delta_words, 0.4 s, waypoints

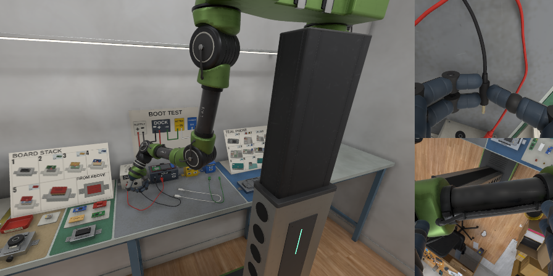R 549 -38 951, -27 91 -32, 61 42 67, 126, tips 0 -75 146, 12 74 147, -12 74 147. L -341 623 838, -2 100 0, -73 -1 -68, 5, tips 0 12 129, 12 -10 131, -12 -10 130. Base. Camera 1525, 1 35 94, 100 -2 0

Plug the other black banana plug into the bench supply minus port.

R right 0 tipaway 0i500500500m500500500 L left 39 down 19 away 56 tipaway 1 cw 23 close 5t500493496i500506497m500505497 B500500500
